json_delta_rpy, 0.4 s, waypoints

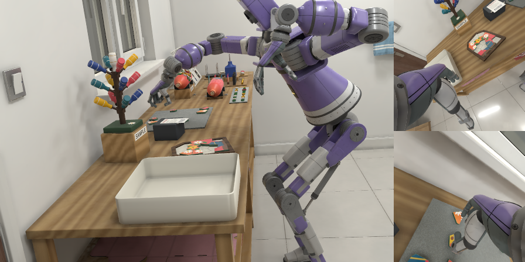R 600 -333 97, -9 5 -99, 87 -48 -10, 26, tips 16 18 107, 16 75 107, 6 43 74, -10 40 66. L 231 412 285, -27 18 -94, -94 17 30, 96, tips 15 12 123, 21 -106 124, 4 -106 125, -12 -107 122. Base. Camera 669 1820 560, -10 -96 -27, -99 14 -11

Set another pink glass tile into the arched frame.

{"right": {"position": {"x": 34.4, "y": -124.2, "z": -55.6}, "rotation": {"roll": -0.4, "pitch": -0.4, "yaw": -10.9}, "grip": 0.28, "thumb": {"thumb_x": -0.8, "thumb_y": -0.1, "thumb_z": 0.0}, "index": {"index_x": 0.0, "index_y": 0.0, "index_z": -0.1}, "middle": {"middle_x": 0.0, "middle_y": 0.0, "middle_z": 0.1}, "ring": {"ring_x": 0.0, "ring_y": 0.0, "ring_z": 0.1}}, "left": {"position": {"x": 0.3, "y": 0.0, "z": 0.3}}, "base": {"forward": -0.1, "left": 0.0, "turn_left": 0.0}}
